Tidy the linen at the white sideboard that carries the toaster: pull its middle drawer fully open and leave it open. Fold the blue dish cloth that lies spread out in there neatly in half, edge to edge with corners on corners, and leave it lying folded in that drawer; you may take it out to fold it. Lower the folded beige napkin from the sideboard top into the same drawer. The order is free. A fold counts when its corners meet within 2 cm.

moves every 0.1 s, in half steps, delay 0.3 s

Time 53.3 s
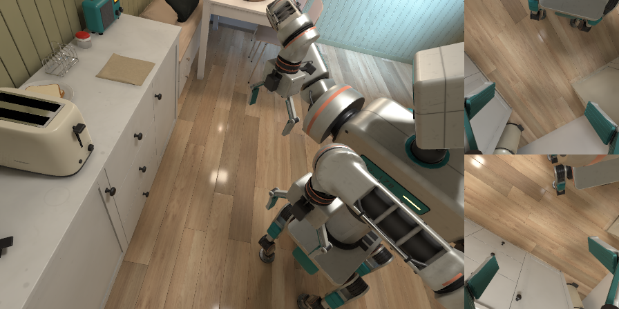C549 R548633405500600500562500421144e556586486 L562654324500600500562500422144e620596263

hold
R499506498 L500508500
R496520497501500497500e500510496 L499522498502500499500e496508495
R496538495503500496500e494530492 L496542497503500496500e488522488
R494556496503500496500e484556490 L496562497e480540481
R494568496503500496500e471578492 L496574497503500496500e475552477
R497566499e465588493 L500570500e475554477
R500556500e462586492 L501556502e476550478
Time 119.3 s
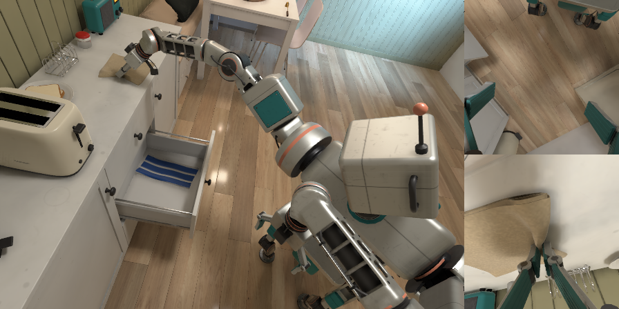C549 R405684508438577517473500404006e521626460 L562686324500600500562500422144e607623253

R550406502
R556402501
R559404498
R566402494499498498500
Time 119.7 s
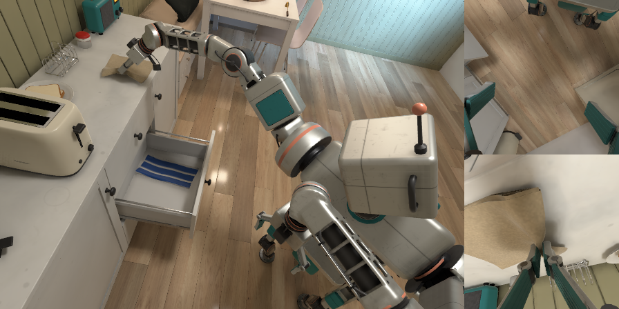C549 R409677508438577517473500404006e524621460 L562686324500600500562500422144e607623253

R575396490499494498500
R581396487499492498500
R582398484
R583398484498494496500
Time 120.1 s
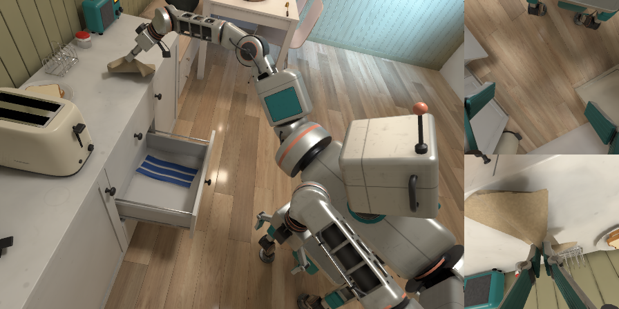C549 R419660508438577517474500404006e534609460 L562686324500600500562500422144e607623253

R583398484498492496500
R569416486
R542448490
R517478494
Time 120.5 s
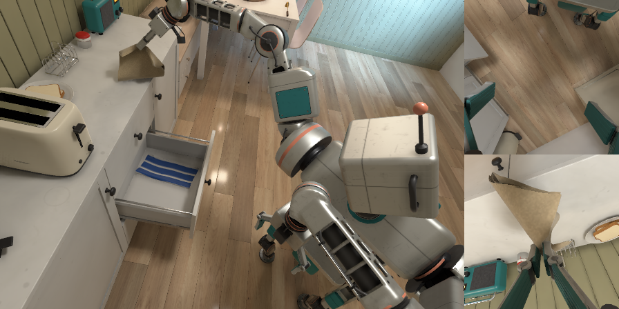C549 R433643505438577514477500403006e547598458 L562686324500600500562500422144e607623253

R504496498
hold
hold
hold
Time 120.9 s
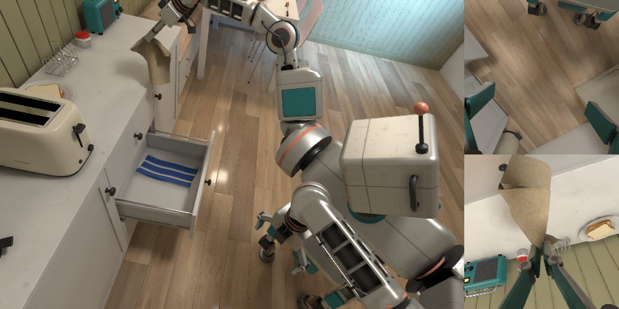C549 R440635504438578512480500402006e554593457 L562686324500600500562500422144e607623253

hold
hold
hold
R497500499
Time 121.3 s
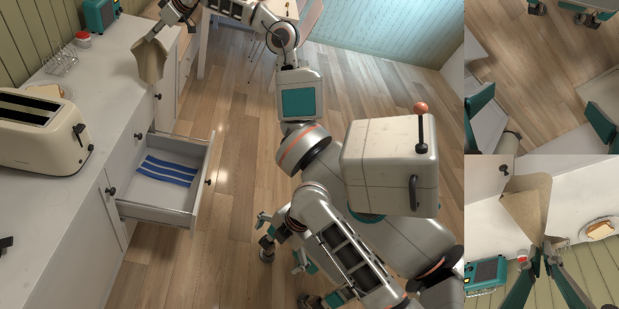C549 R440634504439578512480499402006e554593457 L562686324500600500562500422144e607623253

hold
hold
R500500500
hold
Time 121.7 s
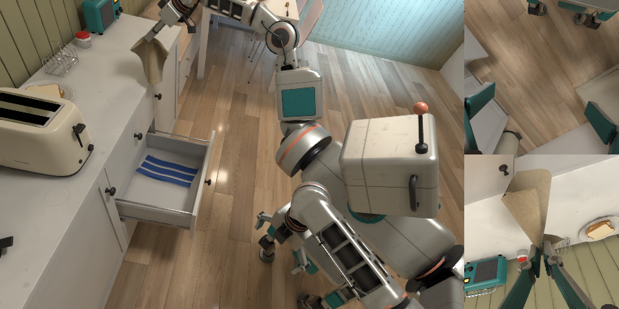C549 R440634504439578512480499402006e554593456 L562686324500600500562500422144e607623253

hold
R540514478501486493500e546500526
R580526454500472487500e591508558
R611536436500460482500e617520580
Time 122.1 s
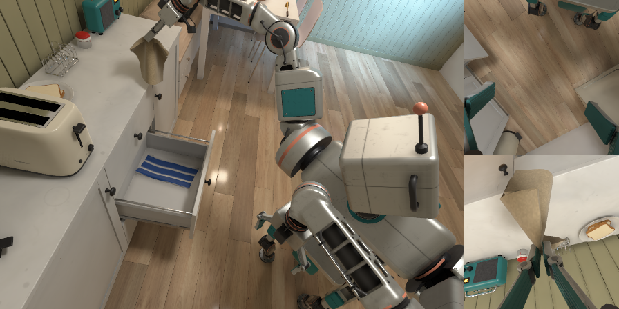C549 R440634504439578512480499402006e554593456 L562686324500600500562500422144e607623253

R615542430499456480500e612534583
R602560427499460480500e591540571
R584578425499464480500e568542560
R559596424500476482500e544550558
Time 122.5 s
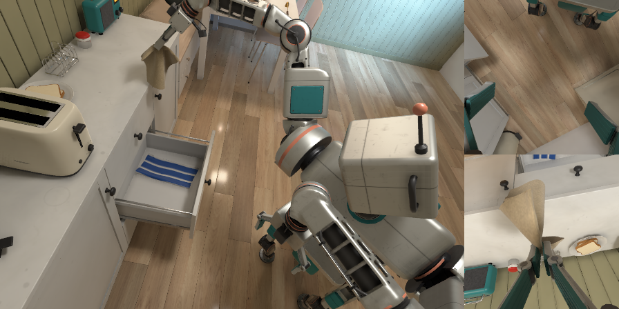C549 R452639497443582503495501400006e566594464 L562686324500600500562500422144e607623253

R533612426500484487500e524562562
R511624428501492488500e501572562
R498628428500494491500e484562548
R492626430500496491500e473546531
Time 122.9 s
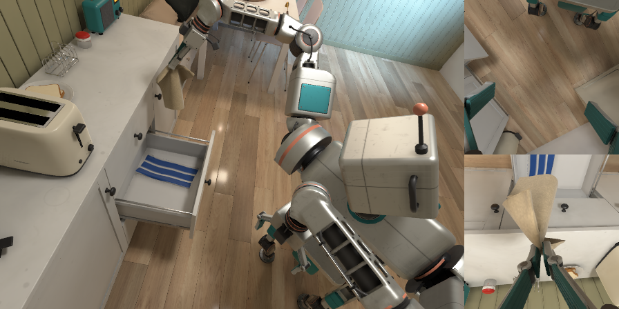C549 R465652485451587494513500401006e580601475 L562686324500600500562500422144e607623253

R492626430501496493500
R491628431501496493500
R492628433501496493500
R492622439501494493500e445492483
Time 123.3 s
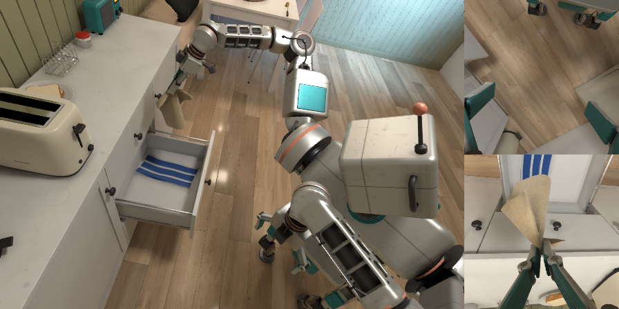C549 R465673473456589493516500401006e579611483 L562686324500600500562500422144e607623253

R493614445499496494500e435454449
R492606453500498496500e420424414
R491600460499504498500e410418395
R490596467500508500500e404436391
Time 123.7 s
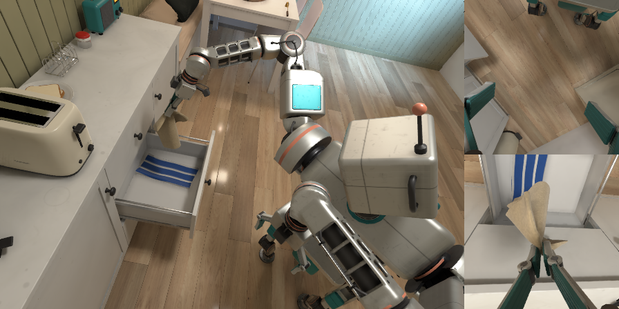C549 R463694462460591492519500402006e571614484 L562686324500600500562500422144e607623253

R488600470500512504500e396456388
R484606472500518509500e385478389
R481616476499524512500
R480626478500528513500
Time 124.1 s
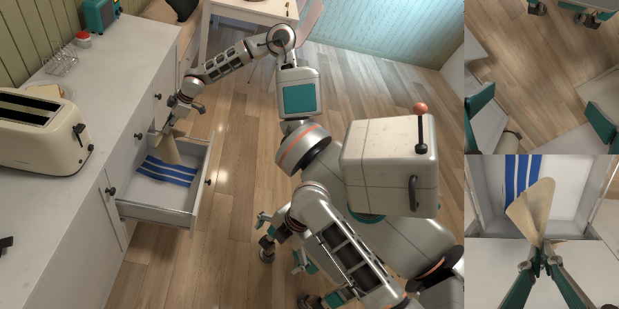C549 R462711455462592493517500401006e557602469 L562686324500600500562500422144e607623253

R478634477500530513500
R479638475500532513500
R481634469501528511500e394596465
R486626462502518508500e415600490
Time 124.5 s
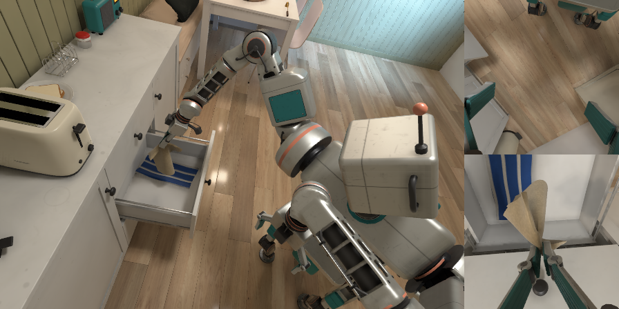C549 R459731450456590498504500400006e537600451 L562686324500600500562500422144e607623253

R488618453e433602508
R491610444e446602517
R492606437e456608528
R492604433e463614534
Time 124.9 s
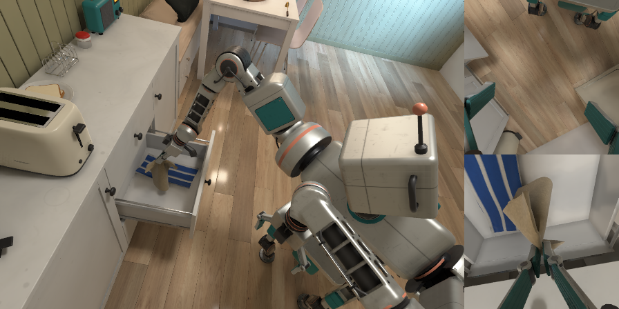C549 R456753444451587505490500400006e518614443 L562686324500600500562500422144e607623253

R492600430496500502500e470616535
R492596430487500502500e481612538
R492592430479500502500e496618551 Le498502501
R492586428473500504500e509620560
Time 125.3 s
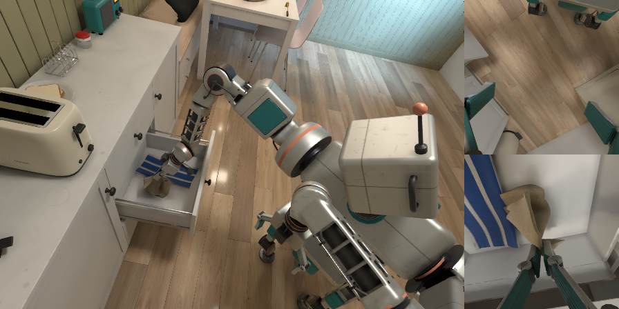C549 R454771434451587506490500401006e510632446 L562686324500600500562500422144e607623253

R488580430471500505500e512614552
R487574433471500505500
R489572436473500504500
R491564444
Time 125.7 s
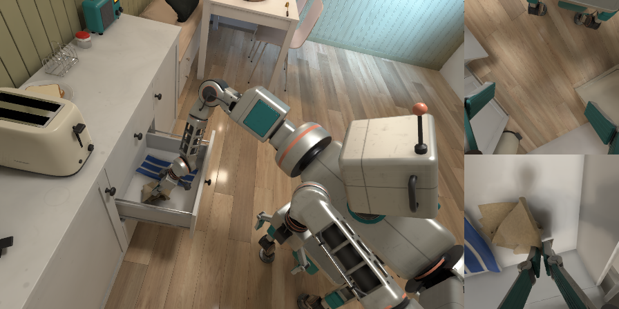C549 R453787422450587497489490401006e507651452 L562686324500600500562500422144e607623253

R494552456487498502526e493560486
R496534469e498540492
hold
R499504494
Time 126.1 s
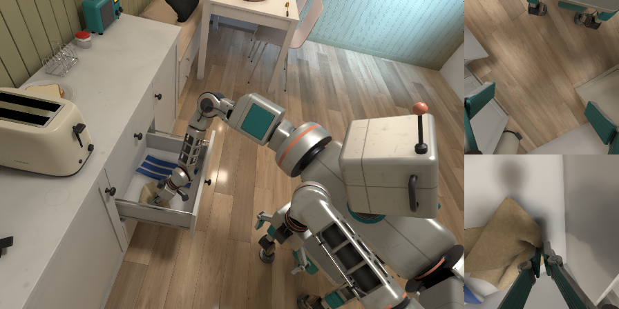C549 R451798412448585487489478403006e507667454 L562686324500600500562500422144e607623253

R503498501
R506468504500500500500e517484534
R509432509500500500505e534466561
R511402519503500496500e558460592
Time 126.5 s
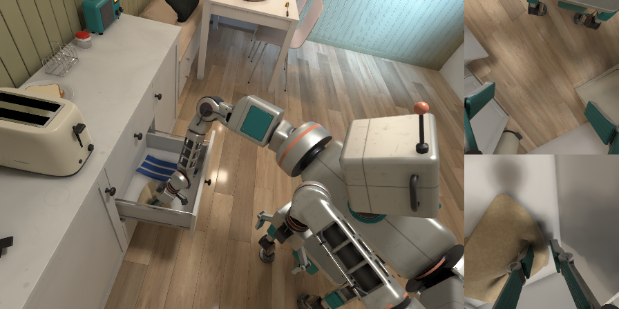C549 R451801409448584484490476404032e506672453 L562686324500600500562500422144e607623253

R517392530505500493513e586482616
R524400544509500487500
R530410552509498482500
R534410557512496479508
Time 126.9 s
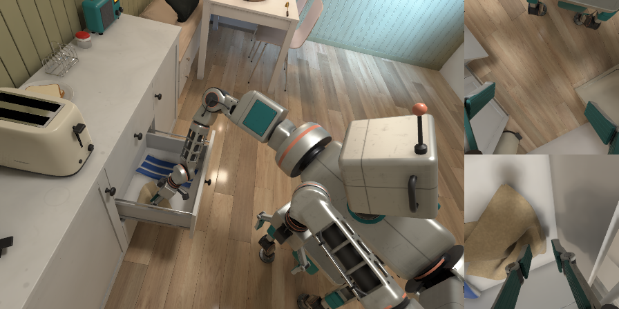C549 R452790412448584486489477403041e511668462 L562686324500600500562500422144e607623253

R538404564513494476500
R538396573514494475509
R535392581517496476500
R534390583517496476508
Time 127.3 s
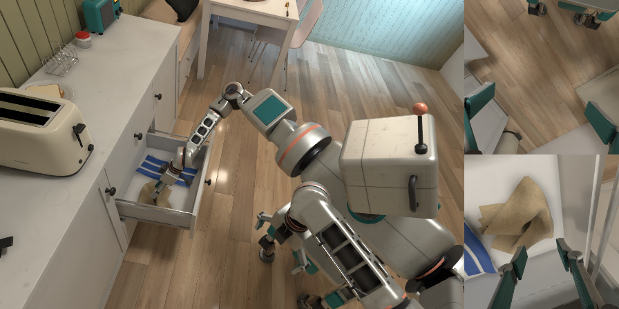C549 R456774421456589490488484402053e531673482 L562686324500600500562500422144e607623253

R534390583517498476500
R528404571516498479500
R518438547
R507472523507500492500
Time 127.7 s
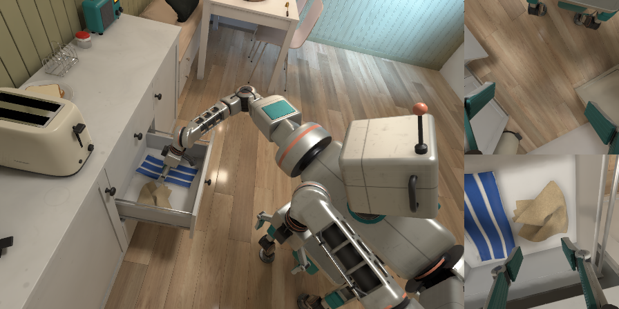C549 R462756433469595497489493401070e545681490 L562686324500600500562500422144e607623253

hold
R499498503
hold
hold
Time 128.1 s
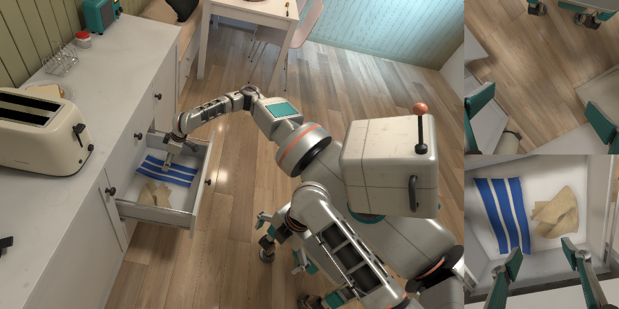C549 R466746441476597502490499401070e548681491 L562686324500600500562500422144e607623253

hold
hold
hold
hold
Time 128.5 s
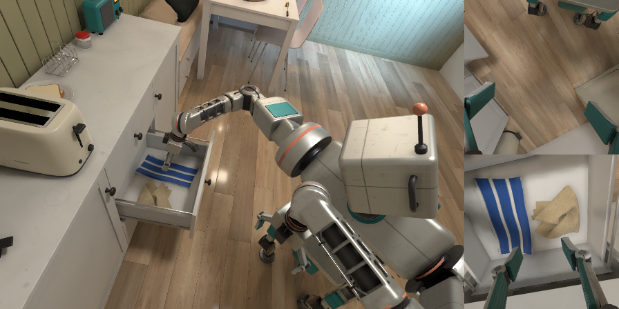C549 R466746441476597502489500401070e548680491 L562686324500600500562500422144e607623253

hold
hold
hold
hold
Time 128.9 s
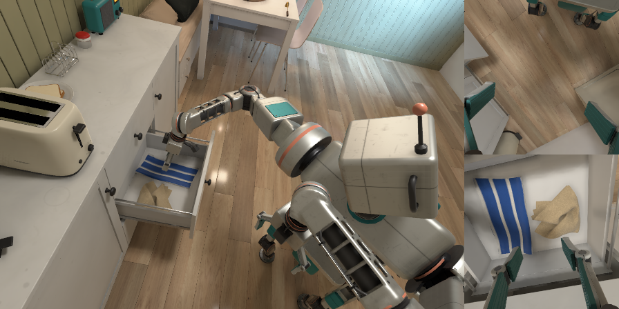C549 R466746441476597502489500401070e548680491 L562686324500600500562500422144e607623253

done
